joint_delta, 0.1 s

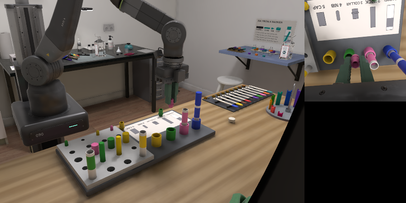R joints -45 38 80 0 62 42, 471 322 151, 0 -1 -100, -5 100 -1, 16. Torso joints 436. Camera 1061 -174 464, -75 53 -39, 57 82 1

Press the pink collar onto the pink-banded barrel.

R492531420501547508493
